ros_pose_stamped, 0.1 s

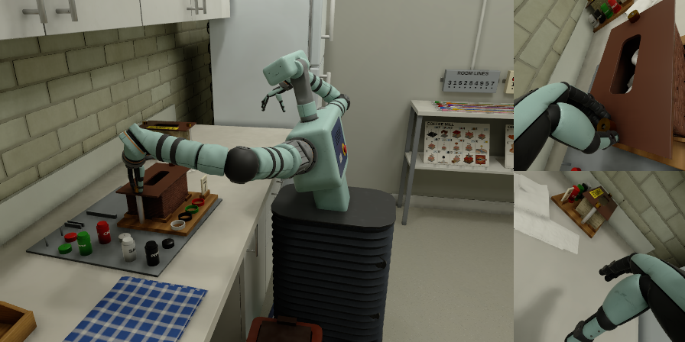R 327 -391 193, 0 0 -100, 100 0 0, 81, tips 13 -10 103, 18 89 104, 3 90 105. L 517 460 143, 0 0 -100, -77 64 0, 16, tips 15 -24 105, 20 -52 105, 5 -54 105. Base. Camera -150 1392 640, 28 -88 -38, -95 -30 -1
right_pose: {position: {x: 0.3269, y: -0.3912, z: 0.1935}, orientation: {x: -0.707, y: -0.707, z: 0.001, w: 0.001}}
right_gripper: {position: 0.0806}
right_thumb: {thumb_x: 0.0126, thumb_y: -0.0104, thumb_z: 0.1033}
right_index: {index_x: 0.0178, index_y: 0.0890, index_z: 0.1043}
right_middle: {middle_x: 0.0034, middle_y: 0.0896, middle_z: 0.1053}
left_pose: {position: {x: 0.5174, y: 0.4601, z: 0.1425}, orientation: {x: -0.427, y: 0.904, z: 0.001, w: 0.002}}
left_gripper: {position: 0.0164}
left_thumb: {thumb_x: 0.0154, thumb_y: -0.0241, thumb_z: 0.1046}
left_index: {index_x: 0.0198, index_y: -0.0524, index_z: 0.1054}
left_middle: {middle_x: 0.0052, middle_y: -0.0537, middle_z: 0.1048}
base: {forward: 0.0000, left: 0.0000, turn_left: 0.000}

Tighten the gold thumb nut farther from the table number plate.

right_pose: {position: {x: 0.3264, y: -0.3916, z: 0.1933}, orientation: {x: -0.707, y: -0.707, z: 0.000, w: 0.002}}
right_thumb: {thumb_x: 0.0126, thumb_y: -0.0103, thumb_z: 0.1033}
left_pose: {position: {x: 0.5167, y: 0.4599, z: 0.1432}, orientation: {x: -0.610, y: 0.793, z: 0.004, w: 0.000}}
left_gripper: {position: 0.0186}
left_thumb: {thumb_x: 0.0143, thumb_y: -0.0238, thumb_z: 0.1036}
left_index: {index_x: 0.0199, index_y: -0.0551, index_z: 0.1054}
left_middle: {middle_x: 0.0052, middle_y: -0.0573, middle_z: 0.1049}
base: {forward: 0.0001, left: 0.0001, turn_left: 0.000}
